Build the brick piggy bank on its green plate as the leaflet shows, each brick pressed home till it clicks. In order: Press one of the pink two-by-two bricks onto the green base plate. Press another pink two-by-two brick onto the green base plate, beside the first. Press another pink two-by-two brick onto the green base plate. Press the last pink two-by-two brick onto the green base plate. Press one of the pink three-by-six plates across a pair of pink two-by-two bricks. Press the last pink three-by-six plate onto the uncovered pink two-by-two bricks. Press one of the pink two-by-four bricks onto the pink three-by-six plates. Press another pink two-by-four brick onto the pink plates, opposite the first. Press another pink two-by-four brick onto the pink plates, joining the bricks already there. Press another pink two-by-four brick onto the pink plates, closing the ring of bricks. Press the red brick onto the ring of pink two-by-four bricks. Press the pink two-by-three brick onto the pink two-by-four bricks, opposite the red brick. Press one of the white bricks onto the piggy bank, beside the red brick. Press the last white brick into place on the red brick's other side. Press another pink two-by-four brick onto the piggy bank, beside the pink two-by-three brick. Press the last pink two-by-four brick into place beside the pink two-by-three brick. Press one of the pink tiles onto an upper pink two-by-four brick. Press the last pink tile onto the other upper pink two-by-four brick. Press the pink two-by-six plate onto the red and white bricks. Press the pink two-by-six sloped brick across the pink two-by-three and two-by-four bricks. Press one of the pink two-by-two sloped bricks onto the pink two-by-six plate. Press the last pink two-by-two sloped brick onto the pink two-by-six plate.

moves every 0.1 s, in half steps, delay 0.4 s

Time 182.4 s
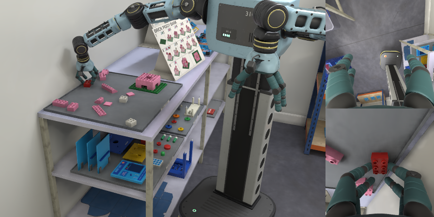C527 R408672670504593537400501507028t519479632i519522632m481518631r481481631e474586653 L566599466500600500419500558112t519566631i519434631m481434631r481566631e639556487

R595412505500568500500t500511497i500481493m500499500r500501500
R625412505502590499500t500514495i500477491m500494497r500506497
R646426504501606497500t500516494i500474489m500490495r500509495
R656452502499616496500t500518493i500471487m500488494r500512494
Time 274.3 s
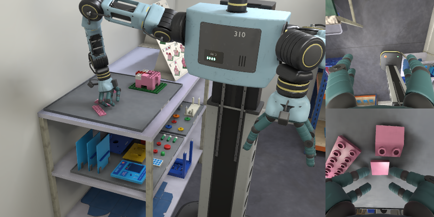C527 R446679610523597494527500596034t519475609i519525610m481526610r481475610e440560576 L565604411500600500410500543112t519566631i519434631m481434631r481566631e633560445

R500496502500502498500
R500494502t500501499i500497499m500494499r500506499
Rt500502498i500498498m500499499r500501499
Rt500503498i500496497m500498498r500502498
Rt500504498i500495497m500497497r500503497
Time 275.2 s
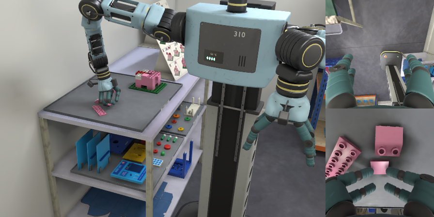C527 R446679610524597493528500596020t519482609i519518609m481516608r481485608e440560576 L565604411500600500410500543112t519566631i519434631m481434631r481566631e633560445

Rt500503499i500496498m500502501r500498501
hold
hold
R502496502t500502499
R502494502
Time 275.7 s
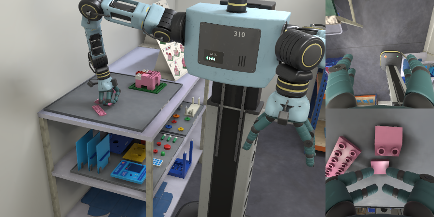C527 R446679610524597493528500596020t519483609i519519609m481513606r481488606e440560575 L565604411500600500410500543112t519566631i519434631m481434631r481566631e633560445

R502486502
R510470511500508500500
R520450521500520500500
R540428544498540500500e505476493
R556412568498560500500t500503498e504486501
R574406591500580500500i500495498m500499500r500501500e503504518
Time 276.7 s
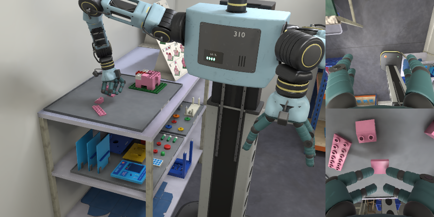C527 R452665618521597487551500586020t519483609i519519609m481514607r481487607e441555575 L565604411500600500410500543112t519566631i519434631m481434631r481566631e633560445

R588496628502604498500
R588500628502602500500
R585500622502596500500
R572500606502582502500
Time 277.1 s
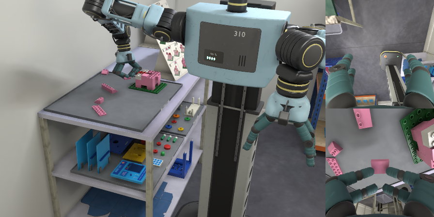C527 R464655635512597478587500549020t519483609i519519609m481513606r481488606e442563584 L565604411500600500410500543112t519566631i519434631m481434631r481566631e633560445

R558502584502566502500
R539506554502544502500
R523508531502524502500
R510510513
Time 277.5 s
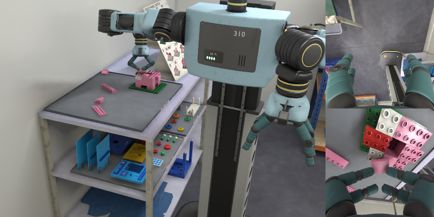C527 R478655656499597475600499491020t519483609i519519610m481511606r481490606e451583601 L565604411500600500410500543112t519566631i519434631m481434631r481566631e633560445

R505510503502504502500t500503499i500494496m500502501r500498501
R502510502t500502499i500495497m500504502r500496502
hold
Rr500498501
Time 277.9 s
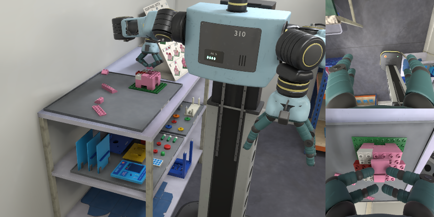C527 R485656668491597477592499462020t519483609i519519610m481511606r481490606e462590611 L565603411500600500410500543112t519566631i519434631m481434631r481566631e633560445

hold
hold
hold
hold
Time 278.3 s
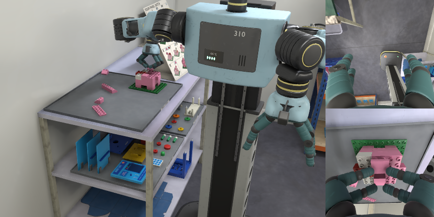C527 R486657668491597478592500460020t519483609i519519609m481514607r481487607e463591611 L565604411500600500410500543112t519566631i519434631m481434631r481566631e633560445

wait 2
R500502498496500499500
R497504496493500497500
R498506498
R500506500
R500508500
R502508500
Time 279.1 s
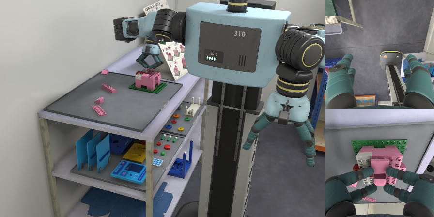C527 R485658668491597476592498460020t519483609i519519609m481515607r481486607e463591611 L565604411500600500410500543112t519566631i519434631m481434631r481566631e633560445

R502508500
R502508500
R500512500
R502516500
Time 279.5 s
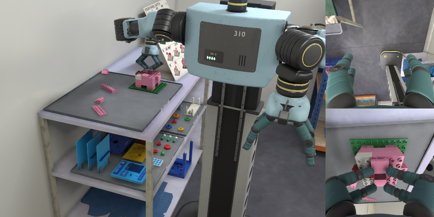C527 R485659668492596475592497460020t519483609i519519609m481515607r481486607e464591611 L565603411500600500410500543112t519566631i519434631m481434631r481566631e633560445

R502520500i500495497m500499500
R500524500t500503499i500494497m500498499r500501499
R500522500t500504499i500494497r500502499
Rt500504499m500498499
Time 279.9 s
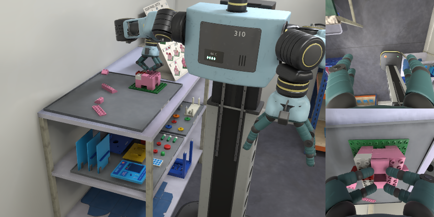C527 R485660668492597475592497460020t519482609i519519609m481515607r481486607e464592612 L565604411500600500410500543112t519566631i519434631m481434631r481566631e633560445

Rt500505499m500498499r500503499
Ri500492497m500498499
hold
R502516500t500504499i500494498
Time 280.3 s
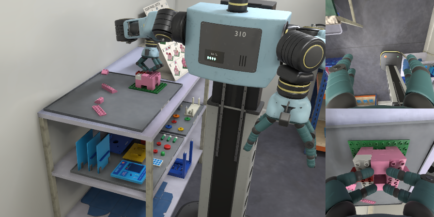C527 R485661668492597476592498460020t519482607i519519608m481513607r481487607e464592611 L566604410500600500410500543112t519566631i519434631m481434631r481566631e633560445

R502508500t500501500i500498500m500501500r500499500
R500500500498500500500t500499500i500501500m500502500r500498500
R500494500t500497500i500504500m500504500r500496500
R500488500t500495501i500505501m500506501r500494501
R502476500t500495501i500506502m500509502r500490502
R502468500i500502501m500508502r500490502
R502472500t500498501m500506502
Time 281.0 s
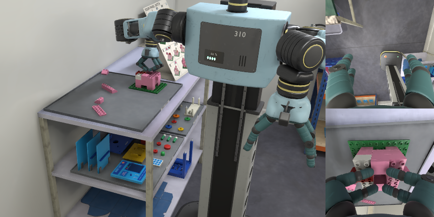C527 R485661668492597476592498460021t519482607i519519607m481512606r481489606e464592611 L565604411500600500410500543112t519566631i519434631m481434631r481566631e633560445

Rm500504501r500496501
Rt500499501r500498501
hold
R502500500m500501501
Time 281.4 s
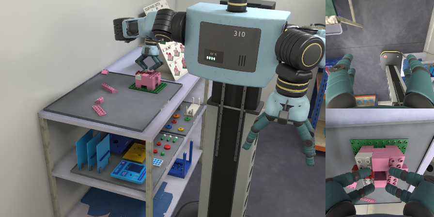C527 R485658668492597476592498460031t519477608i519524609m481520607r481481608e463591611 L565603411500600500410500543112t519566631i519434631m481434631r481566631e633560445

R502498498t500505500i500495500m500496500r500505500
R494490489500496498500
R482484475502490498500t500505500m500495500
R461482448504480497500t500501499m500498499
R442486420506470499500t500504498i500494497m500493497r500506497
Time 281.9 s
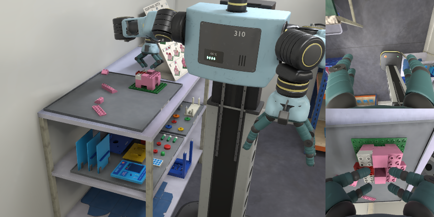C527 R485656668492597476592498460032t519476609i519524609m481524609r481477609e463590611 L565603411500600500410500543112t519566631i519434631m481434631r481566631e633560445

R424492393510460498500t500501499i500498499m500498499r500502499
R413496374510454498500t500504499i500495498m500495498r500505498
R407496365512450498500t500499502i500501502m500501502r500498502
R407496361510450498500
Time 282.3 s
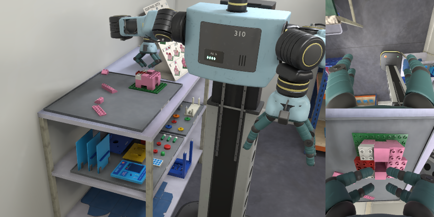C527 R482655664494597477594497465022t519481609i519519609m481519609r481481609e457587607 L565603411500600500410500543112t519566631i519434631m481434631r481566631e633560445

R405496363512448500500
R405498363510448500500
R405504363511448502500i500501500
R405512365511448504500
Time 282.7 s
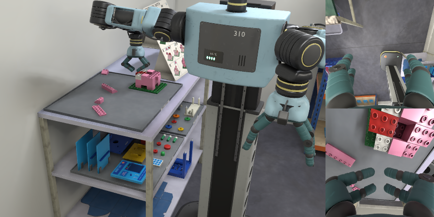C527 R468654645499599483599499489015t519484608i519515607m481515607r481485607e443569589 L565604411500600500410500543112t519566631i519434631m481434631r481566631e633560445

R408534371511452504500m500501500e514456423
R416556380509456505500e505484446
R434576403507464505500e495512479
R450582429505474505500
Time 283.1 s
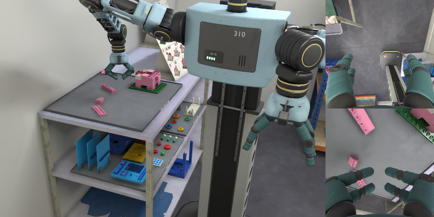C527 R450654618503600492597499522019t519482609i519517609m481517609r481482609e443546565 L565604411500600500410500543112t519566631i519434631m481434631r481566631e633560445

R473568460503484504500
R487548482
R497526494
hold
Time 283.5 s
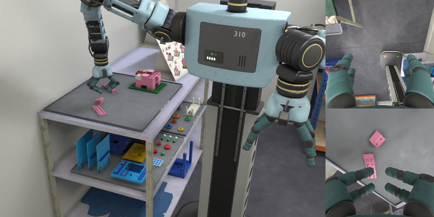C527 R437662600502600498590499544019t519482609i519518609m481518609r481482609e443545559 L565604410500600500410500543112t519566631i519434631m481434631r481566631e633560445

hold
hold
hold
hold
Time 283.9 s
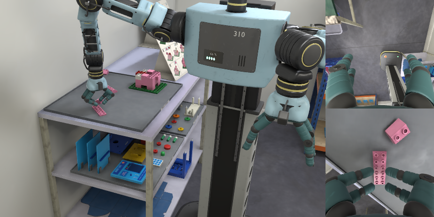C527 R433672595501600500586499551019t519482609i519518609m481518609r481482609e441549562 L565603411500600500410500543112t519566631i519434631m481434631r481566631e633560445

hold
R504514501500502502500
R504528501
R504536499
R502534500
hold
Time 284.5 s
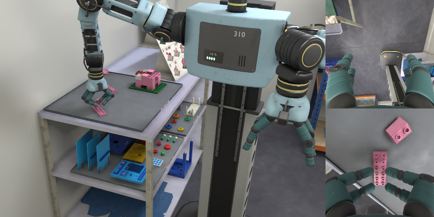C527 R433673595501600500586499551019t519482609i519518609m481518609r481482609e441549562 L565604411500600500410500543112t519566631i519434631m481434631r481566631e633560445

R502510500
hold
hold
hold
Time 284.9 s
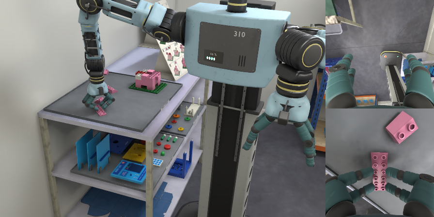C527 R433678595500600500587500550019t519482609i519518609m481518609r481482609e440553567 L565604411500600500410500543112t519566631i519434631m481434631r481566631e633560445

R503498504t500505500i500495500m500495500r500505500
R501500504
Rt500505500m500495500r500505500
Rt500501499i500499500m500499500r500501500
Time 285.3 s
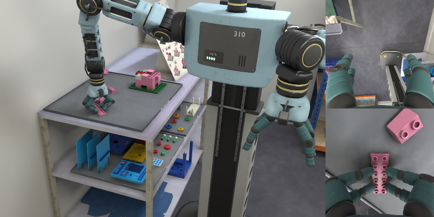C527 R433679595500600500587500550019t519482609i519518609m481518609r481482609e440553568 L565604411500600500410500543112t519566631i519434631m481434631r481566631e633560445

Rt500503497i500495496m500495496r500505496
R500502502500502500500t500504496i500494495m500494495r500506495
Ri500493495r500507495
R500498502m500493495
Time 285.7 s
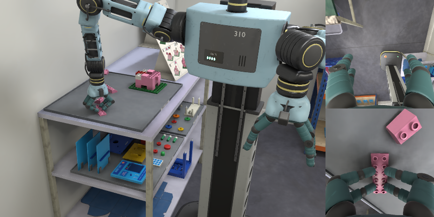C527 R433679595500600500587500550014t519485610i519516610m481515610r481485610e440553568 L565604411500600500410500543112t519566631i519434631m481434631r481566631e633560445

R502478502t500505497i500492495m500492495r500508495
R505454505m500491495e507470468
R515428520500506502500i500491494m500491494r500509494e514456459
R527410542500514500500
R547404576500528500500t500506496i500490493m500490493r500510493
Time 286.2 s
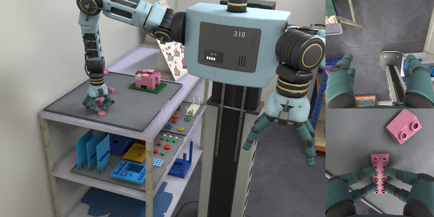C527 R433679595500600500587500549014t519485609i519516609m481516609r481485609e440554568 L565604411500600500410500543112t519566631i519434631m481434631r481566631e633560445

R566408605500538500500
R582434631500548500500t500507495i500488492m500488492r500512492e497508531
R588460644500552500500e487542557
R591484651500554498500
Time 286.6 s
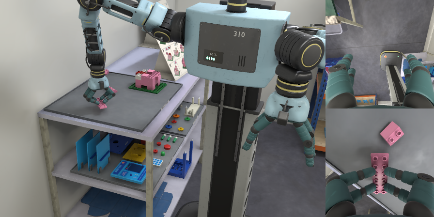C527 R435669598499600500589500546014t519485609i519516609m481515609r481485609e442547562 L565604411500600500410500543112t519566631i519434631m481434631r481566631e633560445

R592494653500554498500
R593498651500554498500m500487491r500513491
R593500651502554500500
R593500647502552500500
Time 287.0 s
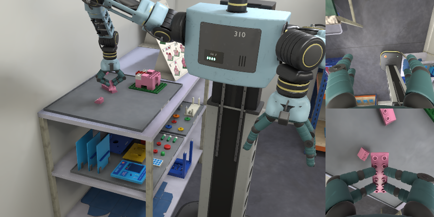C527 R447657618499600500597501523013t519486609i519515609m481515609r481485609e443547566 L565604411500600500410500543112t519566631i519434631m481434631r481566631e633560445

R588500642502550500500
R576500619502542500500
R560502594502534502500
R540506560502522502500
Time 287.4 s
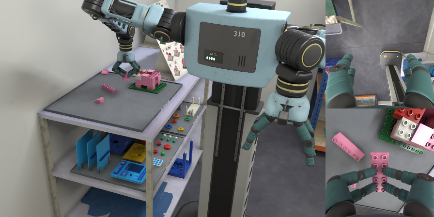C527 R464656647500600499599500486012t519486608i519514608m481515609r481485609e443566587 L565604411500600500410500543112t519566631i519434631m481434631r481566631e633560445

R522508533
R510510515
R505510505
R502510502t500506497r500513490
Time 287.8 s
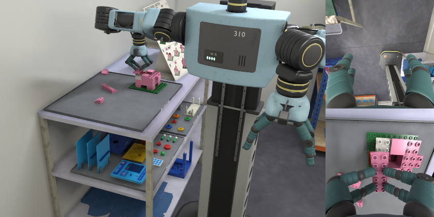C527 R476656666500600499593499463012t519486608i519514608m481515609r481485609e450581600 L565603411500600500410500543112t519566631i519434631m481434631r481566631e633560445

R502506500502500500500
Rt500505498i500491495m500489492r500512491
Rt500504498i500493495m500491493r500510492
R500500500
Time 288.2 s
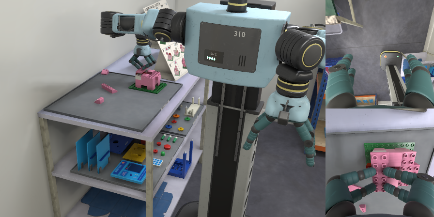C527 R477658669500600499592500460012t519486608i519514608m481515609r481485609e451583601 L565604411500600500410500543112t519566631i519434631m481434631r481566631e633560445

Ri500493495
hold
hold
hold
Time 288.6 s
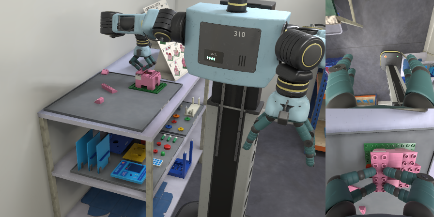C527 R477659669500600500592500460012t519486609i519514609m481515609r481485609e451583601 L565604411500600500410500543112t519566631i519434631m481434631r481566631e633560445

R500500498498500502500
R495502497497500505500
R495504497495500505500
R498506498
R504506499
R506504499
R506504499
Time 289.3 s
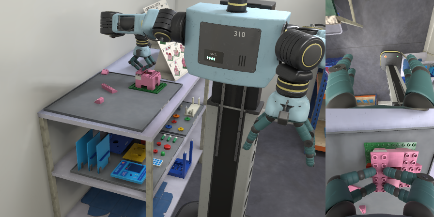C527 R477659669499600499592500460012t519486609i519514609m481515609r481485609e451583601 L565604411500600500410500543112t519566631i519434631m481434631r481566631e633560445

hold
R502504500
R502506502
R502514502
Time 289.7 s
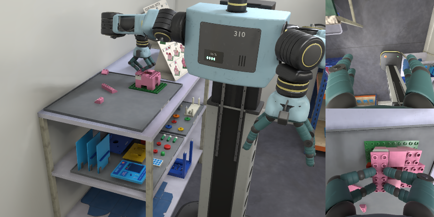C527 R477660668498600497592501460012t519486609i519514609m481515609r481485609e452584601 L565604411500600500410500543112t519566631i519434631m481434631r481566631e633560445

R502524500
R502534500i500492495m500489493r500512491
R500544500496500503500t500505498i500491495m500488492r500513490
R500542502t500508495i500490494r500513493
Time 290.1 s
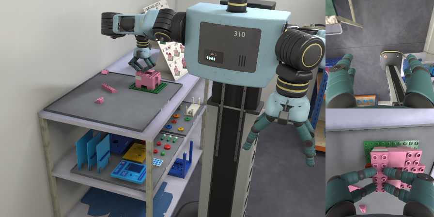C527 R477660668498600498592501460012t519486609i519514609m481515609r481485609e452584602 L565604411500600500410500543112t519566631i519434631m481434631r481566631e633560445

Rm500488494
hold
hold
R500518500t500504498i500495497m500494497r500507497
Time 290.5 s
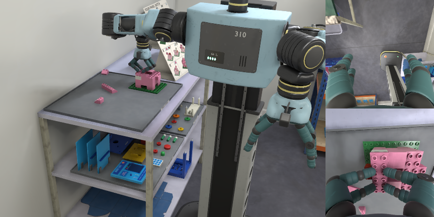C527 R477662668498600498592502460012t519486608i519514607m481515607r481484608e452585602 L566604410500600501410500543112t519566631i519434631m481434631r481566631e633560445

R502502500498500500500t500500501i500500501m500500499r500499500
R502494500t500499500i500501500m500501500
R502488500500500500500
R502476500t500499500i500501500m500501500
